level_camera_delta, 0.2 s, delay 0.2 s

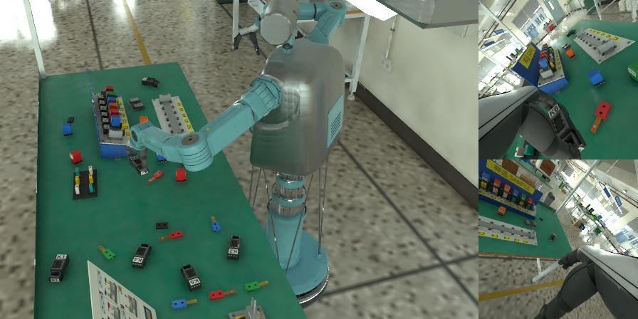R 63 917 2122, 0 100 0, -89 0 45, 96, tips 15 -12 123, 21 106 124, 4 106 125. L -346 1096 1462, 1 100 -1, 59 -1 -80, 82, tips 15 1 124, 21 -95 125, 4 -96 125. Base. Camera 1993, 2 59 81, 100 -3 0

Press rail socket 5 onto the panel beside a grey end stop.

R500500500t500500500i500500500 L530492610501455501485t499475500i500517501m501510500 B500500500
